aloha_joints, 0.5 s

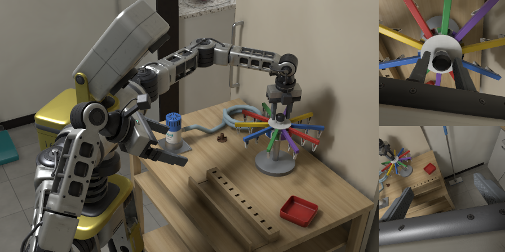R joints 87 60 -22 133 -74 89 37, 320 -152 546, 58 60 -55, 70 -72 -5, 110. L joints 90 79 -93 72 -93 89 114, 404 578 218, -4 7 -100, 86 51 0, 42. Torso joints 487. Base. Camera 730 -1023 1236, -32 77 -55, 92 39 1
[1.570, 1.373, -1.620, 1.254, -1.624, 1.551, 1.994, 0.38, 1.521, 1.047, -0.382, 2.317, -1.290, 1.548, 0.645, 1.00, 0.487, 0.000, 0.000, 0.000]

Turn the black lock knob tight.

[1.548, 1.384, -1.592, 1.218, -1.558, 1.531, 2.267, 0.00, 1.522, 1.046, -0.384, 2.316, -1.291, 1.549, 0.645, 1.00, 0.487, 0.000, 0.000, 0.000]
